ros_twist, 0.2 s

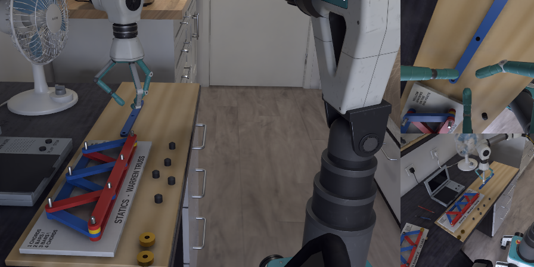R 481 -289 57, 1 2 -100, -97 25 0, 31, tips 0 -22 168, 19 11 168, -19 11 167. Base. Camera 495 778 513, -16 -88 -44, -98 19 0

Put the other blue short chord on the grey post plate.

twist: {linear: {x: -0.018, y: -0.139, z: -0.045}, angular: {x: -0.05, y: 0.01, z: 0.00}}
gripper: {position: 0.031}
thumb: {thumb_x: 0.000, thumb_y: 0.000, thumb_z: 0.000}
index: {index_x: 0.000, index_y: 0.000, index_z: 0.000}
middle: {middle_x: 0.000, middle_y: 0.000, middle_z: 0.000}
cmd_vel: {linear: {x: 0.000, y: 0.000}, angular: {z: 0.00}}
